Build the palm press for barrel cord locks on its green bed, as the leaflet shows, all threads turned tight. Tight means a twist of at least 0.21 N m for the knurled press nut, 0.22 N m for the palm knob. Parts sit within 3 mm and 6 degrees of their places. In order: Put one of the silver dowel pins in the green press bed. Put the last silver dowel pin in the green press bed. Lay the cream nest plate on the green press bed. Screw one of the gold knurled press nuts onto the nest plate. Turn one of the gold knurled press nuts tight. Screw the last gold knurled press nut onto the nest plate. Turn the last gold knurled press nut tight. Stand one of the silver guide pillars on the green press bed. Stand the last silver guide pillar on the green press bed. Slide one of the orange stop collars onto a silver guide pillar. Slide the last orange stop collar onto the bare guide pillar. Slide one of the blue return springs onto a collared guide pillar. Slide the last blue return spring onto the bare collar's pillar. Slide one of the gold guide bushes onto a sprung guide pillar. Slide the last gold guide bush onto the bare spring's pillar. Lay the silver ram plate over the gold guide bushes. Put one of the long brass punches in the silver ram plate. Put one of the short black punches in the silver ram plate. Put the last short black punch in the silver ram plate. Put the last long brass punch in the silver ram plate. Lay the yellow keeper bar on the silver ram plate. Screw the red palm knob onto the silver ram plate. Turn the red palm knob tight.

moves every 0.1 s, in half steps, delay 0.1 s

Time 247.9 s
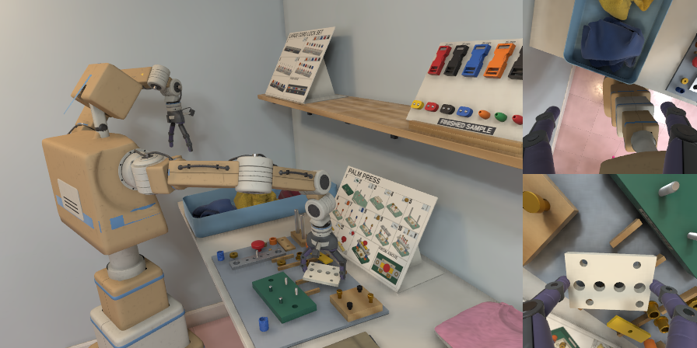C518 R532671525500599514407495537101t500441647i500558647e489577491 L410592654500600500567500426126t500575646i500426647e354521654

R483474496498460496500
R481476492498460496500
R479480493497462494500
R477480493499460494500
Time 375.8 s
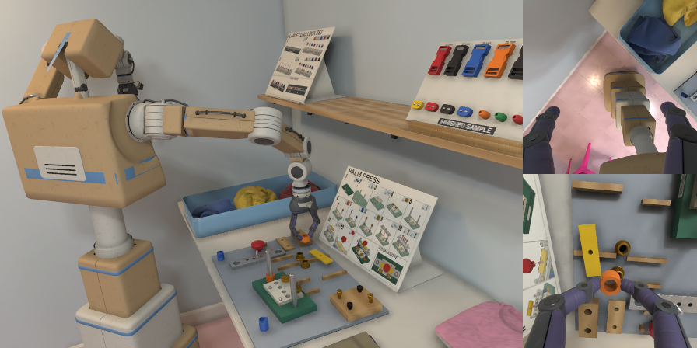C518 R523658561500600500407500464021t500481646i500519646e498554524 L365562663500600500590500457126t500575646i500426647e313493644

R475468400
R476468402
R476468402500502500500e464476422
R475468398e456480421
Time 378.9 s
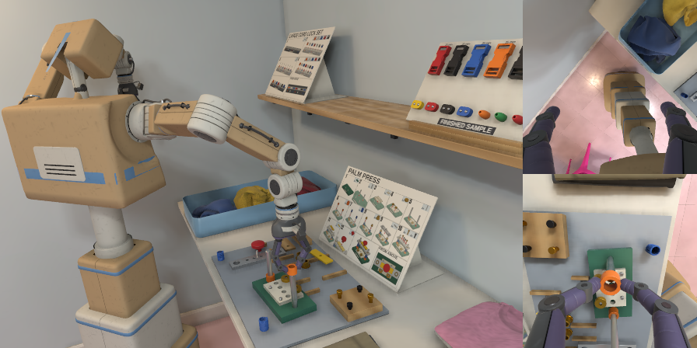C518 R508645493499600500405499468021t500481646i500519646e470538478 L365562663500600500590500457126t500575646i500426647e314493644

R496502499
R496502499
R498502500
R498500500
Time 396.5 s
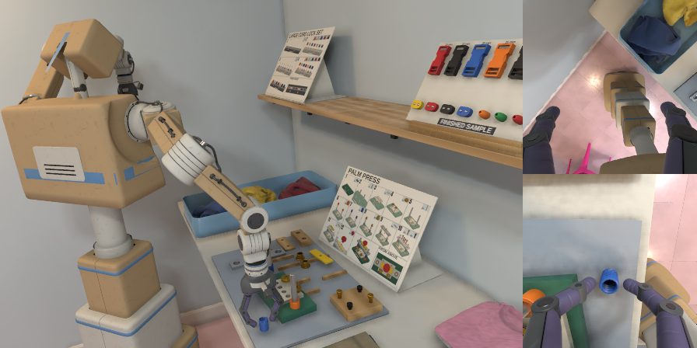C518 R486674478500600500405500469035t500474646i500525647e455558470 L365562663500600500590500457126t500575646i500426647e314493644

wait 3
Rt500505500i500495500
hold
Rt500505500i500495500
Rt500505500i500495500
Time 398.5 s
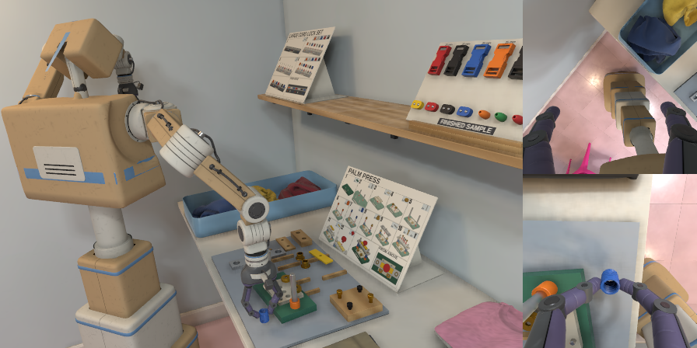C518 R487666478500600500405500469020t500482646i500518646e455551469 L365562663500600500590500457126t500575646i500426647e314493644

R538396528e513440508
R544404531e520448514
R555416537500498502500e533460520
R560440541
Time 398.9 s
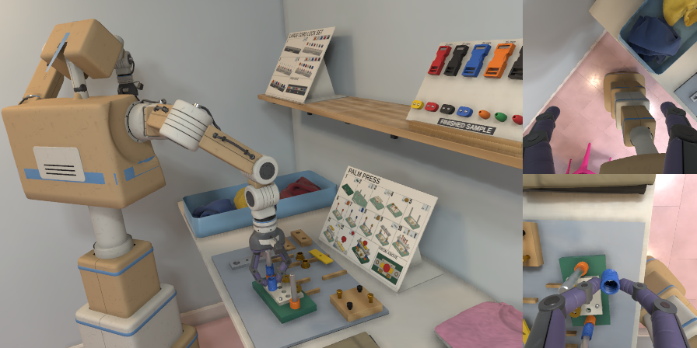C518 R495645484501600499405500469020t500482646i500518646e457538470 L365562663500600500590500457126t500575646i500426647e314493644

R558470541
R544494531502498500500
R522510515
R504514503
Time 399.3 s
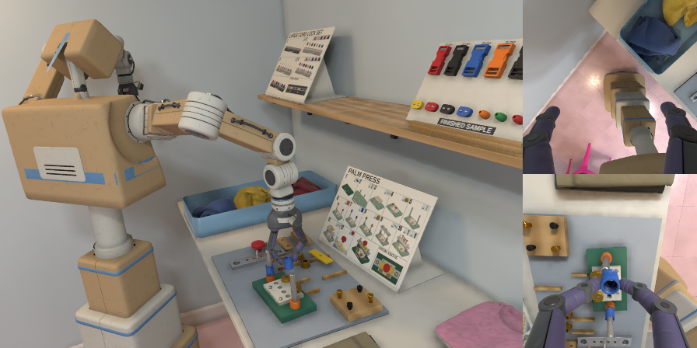C518 R506638491500600500405499468020t500482646i500518646e466536475 L365562663500600500590500457126t500575646i500426647e314493644

hold
hold
hold
hold
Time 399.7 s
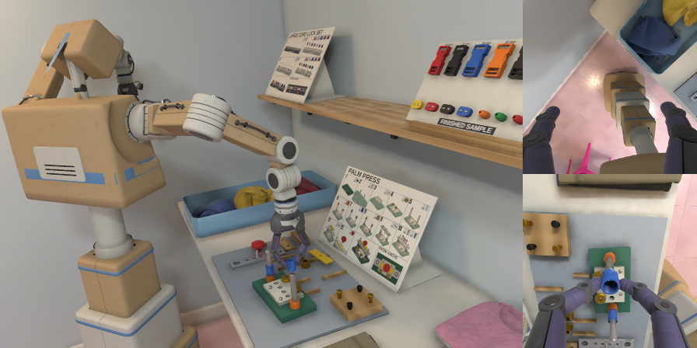C518 R508641492500600500406500467020t500482646i500518646e467537476 L365562663500600500590500457126t500575646i500426647e314493644

R498498498
R498502498
R498504498
R498504498
R498504498
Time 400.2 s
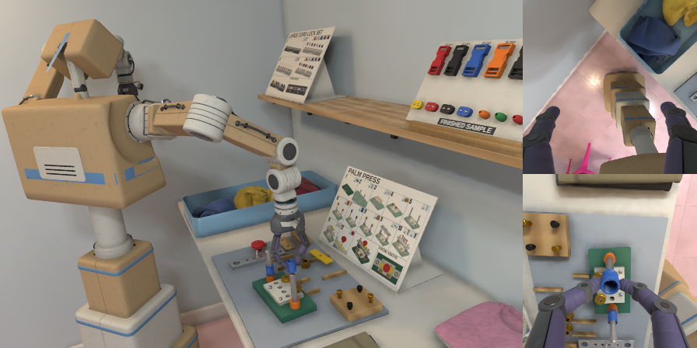C518 R508641492500600500406500467020t500482646i500518646e468538476 L365562663500600500590500457126t500575646i500426647e314493644

R498504500
R498502500
R496502499
R496502499
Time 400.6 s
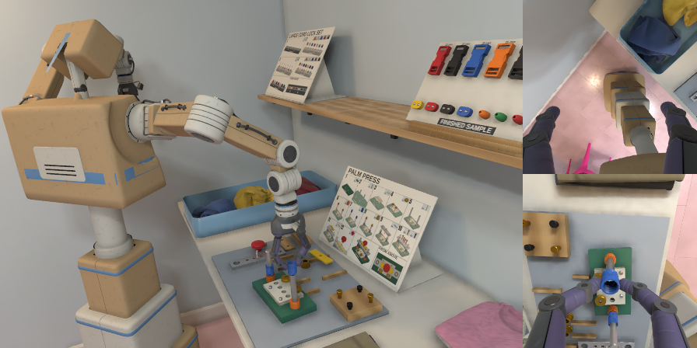C518 R508643492500600500406500467020t500482646i500518646e468538477 L365562663500600500590500457126t500575646i500426647e314493644

R498502498
hold
hold
R496498500
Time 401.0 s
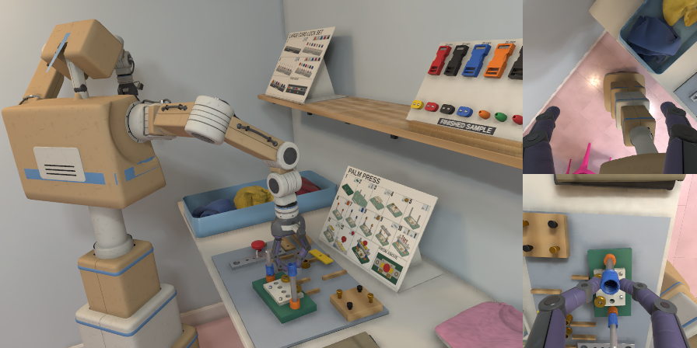C518 R508644492500600500406500467020t500482646i500518646e469539477 L365562663500600500590500457126t500575646i500426647e314493644

hold
hold
R498516498
R498536498
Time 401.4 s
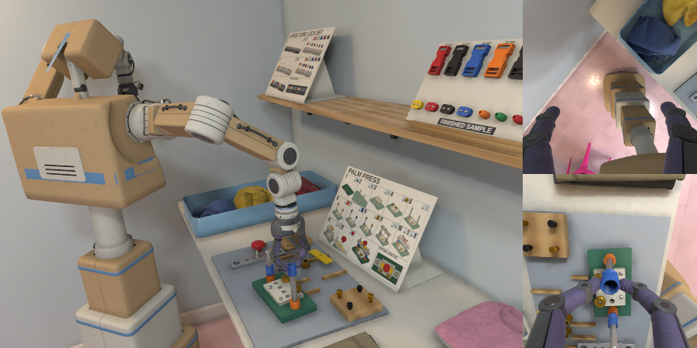C518 R508644492500600500406500467020t500482646i500518646e469539477 L365562663500600500590500457126t500575646i500426647e314493644

R498556500
R498568500e524544515
R498562498
R498548498
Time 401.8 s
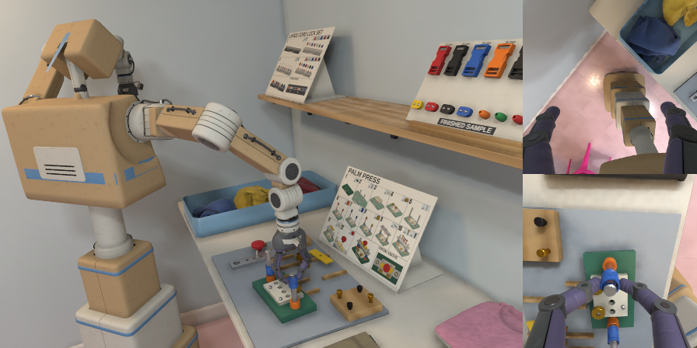C518 R508656492499600500406499467020t500482646i500518646e473545479 L365562663500600500590500457126t500575646i500426647e314493644

R496530499
R496514500
hold
hold
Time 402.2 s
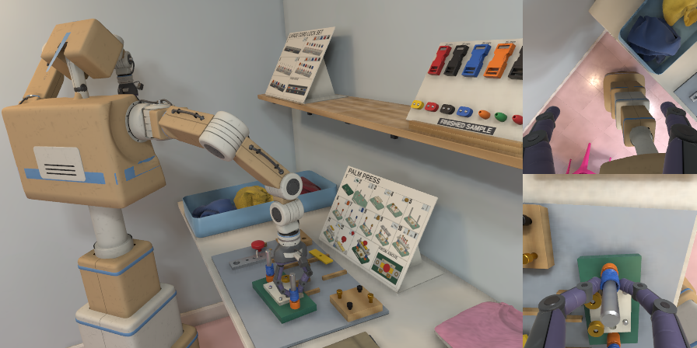C518 R508663492500600500406500467020t500482646i500518646e475549481 L365562663500600500590500457126t500575646i500426647e314493644

R498496498
hold
Rt500507497i500489496
Rt500502499i500496499
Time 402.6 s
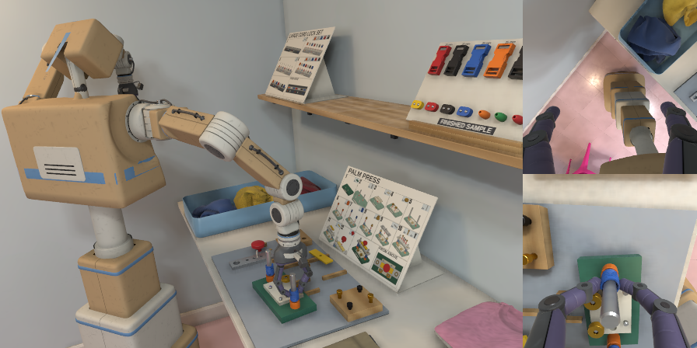C518 R508664492500600500406500467020t500482646i500518646e475550481 L365562663500600500590500457126t500575646i500426647e314493644

Rt500499500i500501500
Rt500497500i500503500
Rt500495500i500505500
Rt500494500i500506500
Rt500496500i500504500
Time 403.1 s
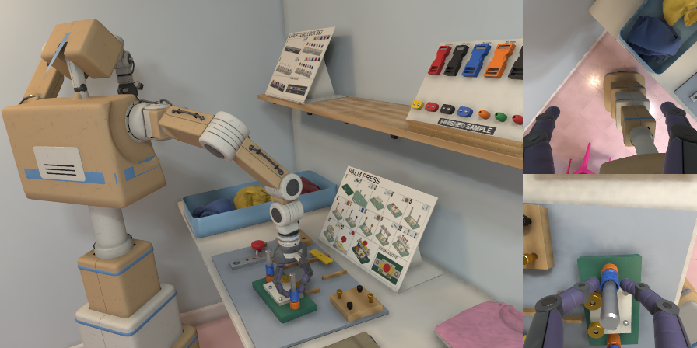C518 R508664492500600500406500467028t500477646i500522647e475550481 L365562663500600500590500457126t500575646i500426647e314493644

hold
hold
R498486500
R498472500
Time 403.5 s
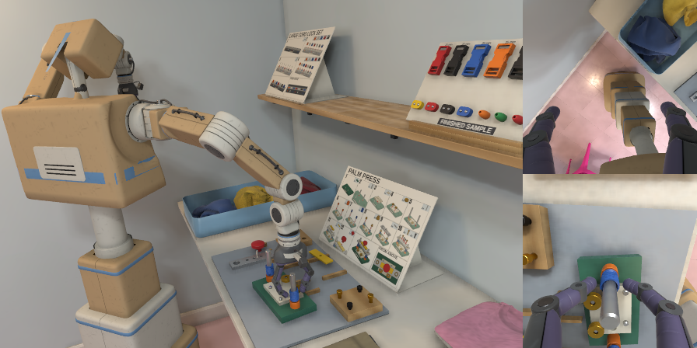C518 R508663492500600500406500467034t500475646i500525647e475550481 L365562663500600500590500457126t500575646i500426647e314493644

R496456499
R496442499
R498430498e480470486
R498428502500498500500
